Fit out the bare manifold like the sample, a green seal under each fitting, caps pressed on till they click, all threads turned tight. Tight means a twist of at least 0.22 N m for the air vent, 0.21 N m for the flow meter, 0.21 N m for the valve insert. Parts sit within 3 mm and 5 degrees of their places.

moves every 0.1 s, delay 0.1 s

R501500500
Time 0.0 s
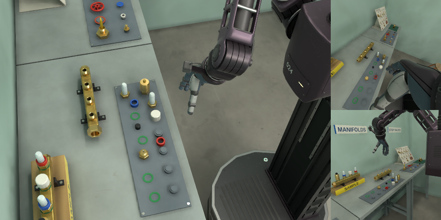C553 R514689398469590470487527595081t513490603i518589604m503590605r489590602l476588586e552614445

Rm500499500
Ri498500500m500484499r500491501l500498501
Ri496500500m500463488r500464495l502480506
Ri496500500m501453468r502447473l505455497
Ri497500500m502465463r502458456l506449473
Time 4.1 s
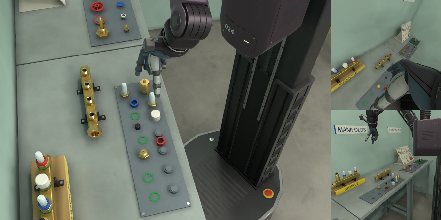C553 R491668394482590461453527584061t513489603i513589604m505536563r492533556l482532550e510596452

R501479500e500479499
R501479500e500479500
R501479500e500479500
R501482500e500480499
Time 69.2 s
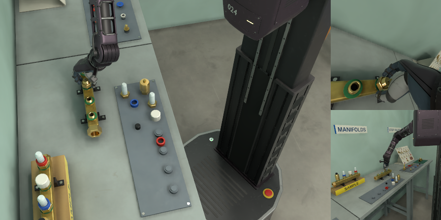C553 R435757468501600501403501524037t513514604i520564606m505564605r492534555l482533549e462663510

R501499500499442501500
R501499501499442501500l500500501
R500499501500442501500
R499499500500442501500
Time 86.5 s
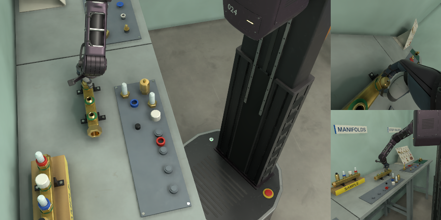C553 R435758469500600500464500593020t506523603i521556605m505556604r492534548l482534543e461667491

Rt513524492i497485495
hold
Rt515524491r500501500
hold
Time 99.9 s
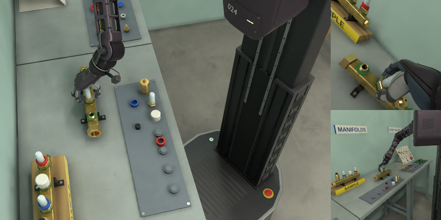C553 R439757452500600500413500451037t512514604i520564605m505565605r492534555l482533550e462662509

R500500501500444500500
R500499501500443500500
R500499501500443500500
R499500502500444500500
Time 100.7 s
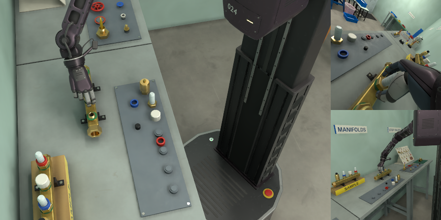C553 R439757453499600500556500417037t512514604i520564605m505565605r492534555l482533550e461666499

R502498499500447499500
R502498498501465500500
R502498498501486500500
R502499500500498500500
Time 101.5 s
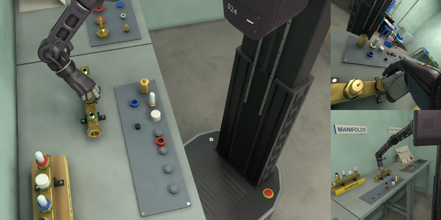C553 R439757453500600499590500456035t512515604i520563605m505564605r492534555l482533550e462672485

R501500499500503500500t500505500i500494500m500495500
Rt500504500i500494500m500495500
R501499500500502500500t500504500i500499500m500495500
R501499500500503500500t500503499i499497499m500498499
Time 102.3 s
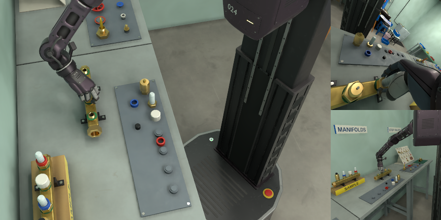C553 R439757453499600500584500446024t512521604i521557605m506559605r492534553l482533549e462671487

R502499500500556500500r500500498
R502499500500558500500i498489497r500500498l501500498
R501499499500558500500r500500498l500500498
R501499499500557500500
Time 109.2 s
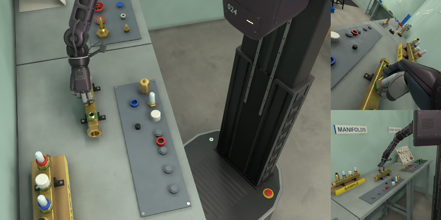C553 R439757453500600501490501401024t512520604i521556605m506558605r492533550l483533545e462661510

R501499499500558500500t504518495i498492498r499501498l500501499e502502505
R501499499501557500500
R501499500501558500500
R501499499500557501500e499516481
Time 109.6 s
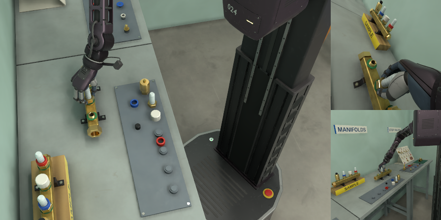C553 R439757453501600500425501434024t513520604i520556605m506558605r492534548l482534544e462662511

R501499499500557501500r500501499l500501499
R501500499501558500500e497514465
R501500498501557500500
R501500498501558500500e498506457
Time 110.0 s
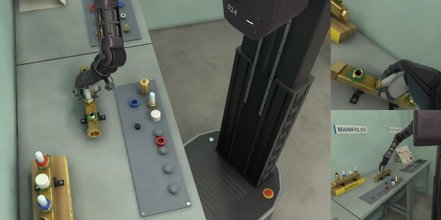C553 R439757453501600500402501521024t514520604i520557605m506557605r492535547l482535543e462670498

R501500499500558500500e497497452
R501500499500558500500e498492451
R500499499501557500500e501493455
R500499499501558500500e504496459
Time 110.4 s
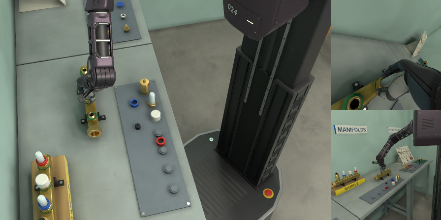C553 R439757453501600500450501587024t514520604i520557605m506557605r492535547l482535543e461668479

R500499498500546500500e505499471
R500499498499523500500t501518495m499492497r500501500
hold
hold
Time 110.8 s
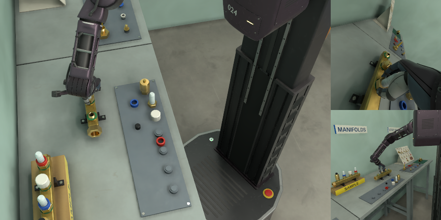C553 R439757453501600500500500600024t513520604i519557605m505558605r492535547l482535543e463668472

R501499499500498501500t501514497i500493499m500493498
R501499499500497501500t501505499i500498499m500498499e499496497
R500499499500496500500t500499500i500501500m500501500
R500499499500491500500t500497500i499503500m500503500
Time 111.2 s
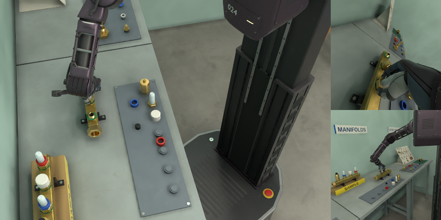C553 R439757453500600500497500600025t513520604i520558606m505558606r492536547l482535543e462667471

R500500499500472500500t500495500i500504500m500505500
R501500500500454500500t500494500i500506500m500506500r500498502l500500502
R502499500500444500500t500496500m500504500r500498506l500499503e492487521
R503499500500442500500i500502500m500501500r500499505l500498505e494497535
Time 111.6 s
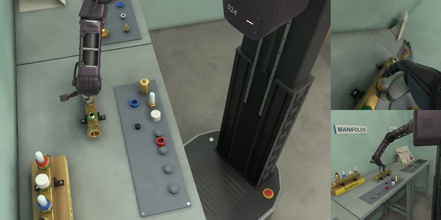C553 R438757453500600500462500592035t513516604i520562606m505563606r492535548l482535543e461664473

R503500500500443500500r500500503e498507547
R502500499499444500500r500500502l500500502e502510555
R501499500499443500500l501500501e505508556
R500499500499442501500t500501500r500500502l501500501e506501552
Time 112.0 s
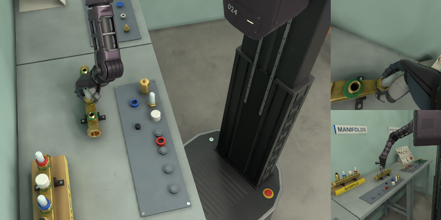C553 R439757452501600501403501523038t513514604i520565606m505565606r492534553l482533548e460665497

R500499500499443501500l500500501e508497546
R501499500499442501500l500500501
R500499501499443501500r500500501l500500501
R500500501500443500500
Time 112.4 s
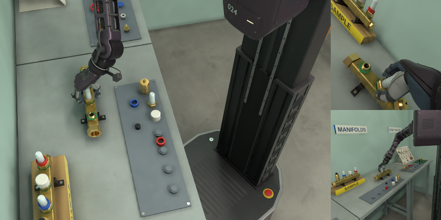C553 R439757452500600500412500452038t513514604i520565606m505565606r492534555l482533549e462663509

R499500501500442500500
R500499500500442500500
R500499501500442500500e498507488
R500499501500442500500
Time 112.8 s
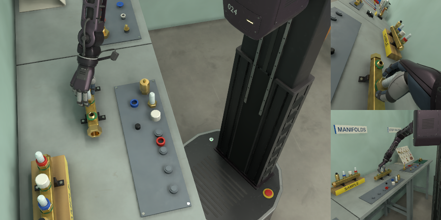C553 R439757452499600500477500403038t513514604i520565606m505565606r492534555l482533550e462660510

R501501502501443499500
R501500500500443499500
R501499499500443499500
R502499499500447500500
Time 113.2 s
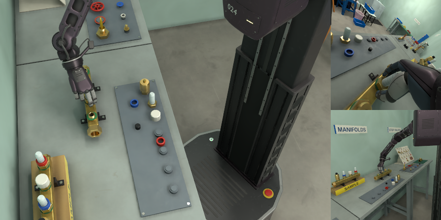C553 R439757453499600500565500424037t513514604i520565606m505565606r492534555l482533550e461669493

R502498498500466500500
R502499499501486500500
hold
hold
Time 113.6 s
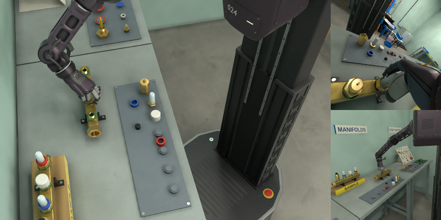C553 R439757453500600499590500457037t513514604i520565606m505565606r492534555l482533550e463673484

R502499499500501500500
hold
R501499499500501500500t500505500i500494500m500494500
R501499500500502500500
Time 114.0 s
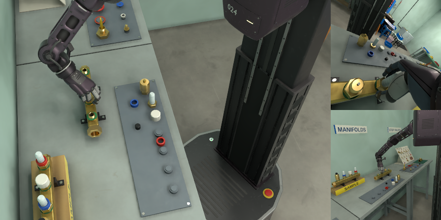C553 R439757453500600500590500456037t513515604i520564606m505564606r492534555l482533550e463673484

R501500500500502500500i500494500m500494500
R501499500500502500500t500504500i500494500m500494500
R502499500500502500500t500504500i500498499m500499499
R501499500500503500500t500501500i500497499m500498499
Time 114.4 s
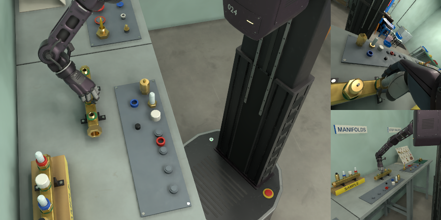C553 R439757453500600500589500454027t513519605i520558606m505559606r492534555l482533550e463673484

Rt500507499i500495499m500495498r500500499l500500499
R501500500500502501500t501514496i499491498m500491497r500500497l500500498
R501500500500515501500t502517495i499489497m499489496l501500498
R501499500500536500500t502517495l501501498
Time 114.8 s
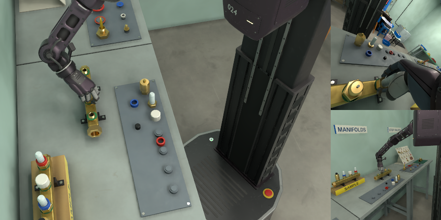C553 R439757453499600500586500449024t513520604i520557606m506558605r492534554l482533549e462671488

R501499500500551500500t502518495i499489497r500500498l501501498e497481547
R501499500500557500500r500500498l500500498
R501499500500558500500m500490497r500500498l500500498
R501499500499559500500
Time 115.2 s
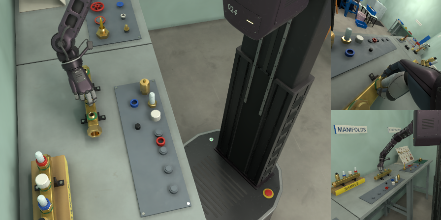C553 R439758453500600501542501409024t513521604i521557605m505558605r492534551l483534546e461665502

R501499499499559500500r500500498l500500498
R501499499500559500500
R501499499500558500500e502501505
R501499499500558500500t503518495r500501498l500501499
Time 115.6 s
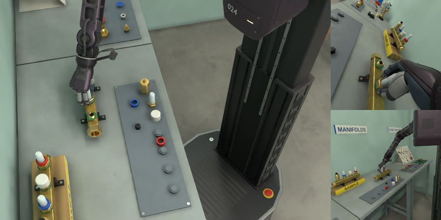C553 R439757452500600500450500414024t512520604i521556605m506557605r492534549l482534544e462661511

R501499500501558500500
R502499500501558500500e499516481
R502499499500558500500
R502500499500558500500t503519495i498491498r499501499l500501499e498515467
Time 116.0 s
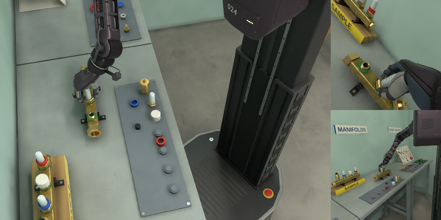C553 R439757453501600500405501470024t513520605i521556605m506557606r492534548l482534543e462665508

R502499499500558500500e498512462
R502500499501557500500e497505456
R501500499501557500500e497498453
R501499499501558500500e498493450
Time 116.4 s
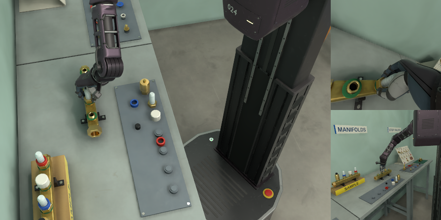C553 R439758453501600500413501550024t513520605i520556606m506557606r491535547l482535542e462670493

R501499499501558500500e502494455
R501499499500559500500e504497459
R500499498500545501500e505500472
R500499498500523501500
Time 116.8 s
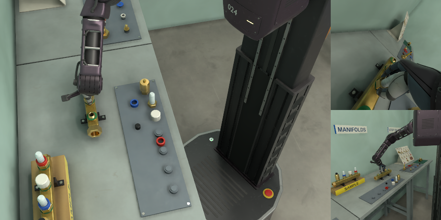C553 R439758453500600500489500599024t513520605i520556606m506557606r491535547l482535542e463668472

hold
hold
R501499499499498500500t503514497i499492498m499493498r500501500
R501499499499497500500t501505499i500497499m500497499r500501500e499494499
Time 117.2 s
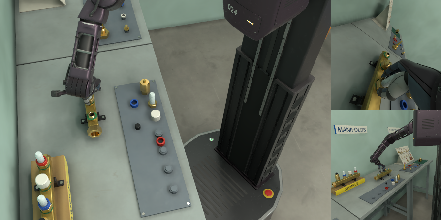C553 R439758453500600500500500600024t512520605i520556606m506557606r491535547l482535542e463668472

R501499499500495500500t500499500i500501500m500501500r500499500
R501499498500490500500t500497500i500503500m500503500r500499500
R500500499500474500500t500495500i500505500m500505500
R500500499500457500500t500494500i500508499m500507499r500499502l500499503
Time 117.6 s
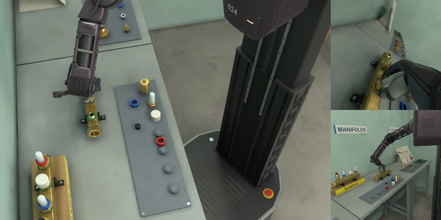C553 R439757453500600500492500600028t513519605i520559606m505559606r491535547l482535542e462666471

R502500500500449500500t500497500i500506499m500505499r500499505
R503499500500448500500i500502500m500502500r500499504l501498505e494494528
R503499500500447500500i500499500l500499502e496502540
R502500500499447500500m500499500r500501503l501498503e499507548
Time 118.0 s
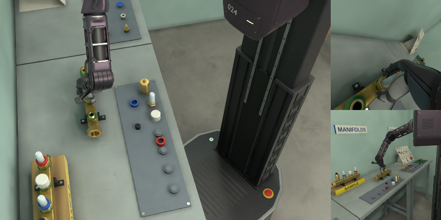C553 R439758452501600500431500573039t512514605i520566605m505565605r491534551l482534546e460662478

R501500500499446500500r500500504e503509554
R501499500499447500500e506507554
R500498500499447501500l500500501
R500499500499447501500e507496540
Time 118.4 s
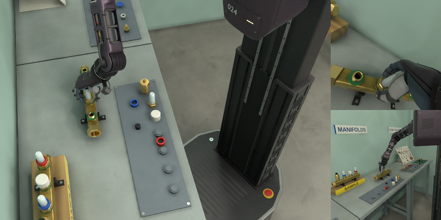C553 R439758452501600500400501504038t512514605i520565605m505565605r492534555l482532549e460665498

R501500500500447501500
R500500501500446501500l500501501
R500499501499447500500
R500499501500448500500
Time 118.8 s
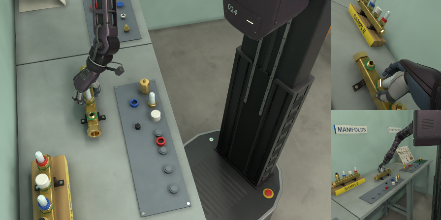C553 R439758452500600501433500426038t512514605i520565605m505565605r492534555l482533550e462661512

R499499500500447500500
R499499500500447500500e499507490
R500500501500447500500
R502501502501448499500
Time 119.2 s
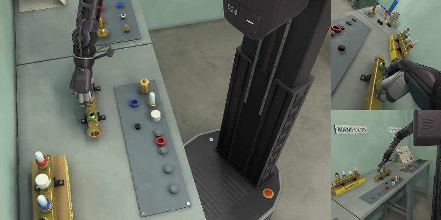C553 R439757453499600500504500400038t512514605i520565605m505565605r492534555l482533550e462663508

R502499500500447499500
R501499499500451499500
R501499499500469500500
R502499499500488500500
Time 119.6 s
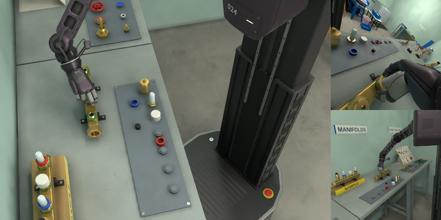C553 R439758453499600500564500423038t512514605i520565605m505565605r492534555l482533550e461668496

hold
hold
R502499500
hold
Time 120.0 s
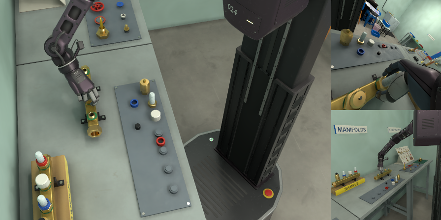C553 R439758453499600499572500431038t512514605i520565605m505565605r492534555l482533550e461669493

Rt500505500i500495500m500495500
R501499499501501500500
R501499500500502500500t500505500i500495500m500495500
R501499500500502500500t500505500i500495500m500495500
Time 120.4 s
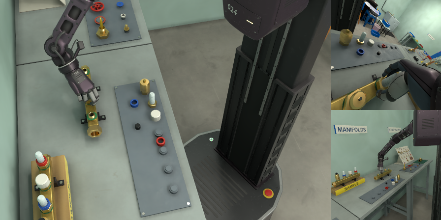C553 R439758453500600500571500430031t513517605i520561605m505561605r492534555l482533550e461669494

R502500500500503500500t500500499i500495500m500497500
R502500500500503500500t500499500i500495500m500500499
R501499500500502500500t501511498i499497499m500495498l500500499
R501499500500502500500t502522495i499493498m500491497r500500498l501500498
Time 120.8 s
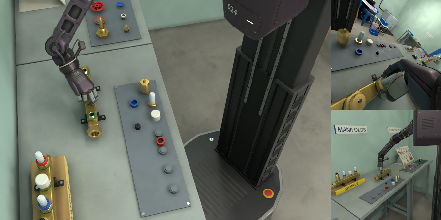C553 R439758453500600500569500427028t512517604i520556606m505559605r492534555l482533550e461669494

R501500500500513500500t503522494
R502500500500533500500i499491497m499490497r500500497l501500498
R502499499500547501500t504521494i498490497l500500498
R502499499500552500500t504523492i498489496m499489496r500500498
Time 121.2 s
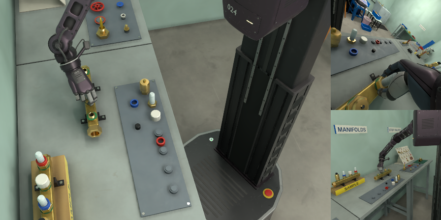C553 R439758453500600500543500410023t511521604i521556605m505557605r492534553l483533548e462665504

R502499499500552500500t504526491i498488496m500489496r500500498l500500498
R502499498500553500500t505527490i498487496m500488496r500500498
R502499498500553500500r500500498l501501498
R501499498499554500500r500500498e501500503
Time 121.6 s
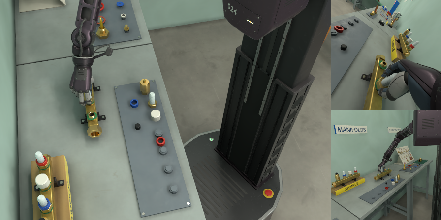C553 R439758453500600501478501402023t511521604i520556605m505557605r492533551l482533546e462661510

R501499498500553500500
R501499499501552500500r500501498l500500498
R501499498501552500500
R501499498500553500500
